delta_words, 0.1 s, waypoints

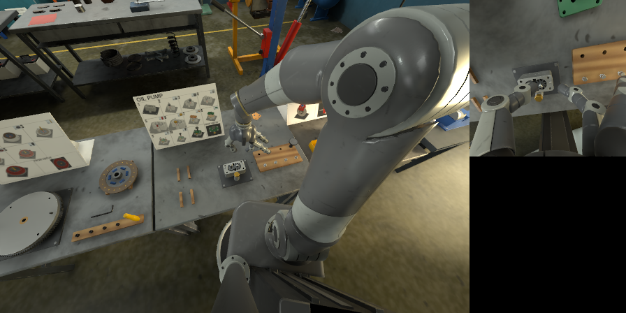R 32 636 410, 0 100 -1, 100 0 5, 39, tips 0 -32 176, 30 124 157, 0 30 178, -30 125 157. Base. Head 8 60. Camera 792, 0 87 50, 100 0 0

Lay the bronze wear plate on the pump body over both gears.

R right 13 up 2 away 52 ccw 6 open 1t500499500i500499500m500500500r500500500 B501500500 E500500
